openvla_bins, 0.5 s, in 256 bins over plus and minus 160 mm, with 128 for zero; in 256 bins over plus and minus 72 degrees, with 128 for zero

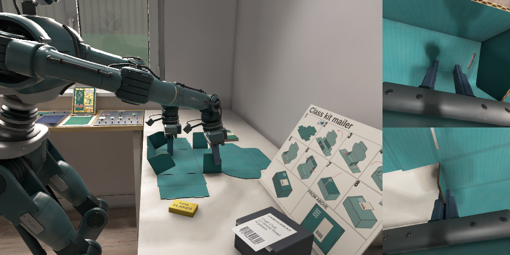R 91 117 984, 16 94 29, -15 -27 95, 2. L -87 97 1154, -2 96 28, -15 -28 95, 31. Base. Camera 441, 2 -96 -29

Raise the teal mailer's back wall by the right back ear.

112 118 122 128 128 127 10 128 128 128 128 128 128 71 128 128 128
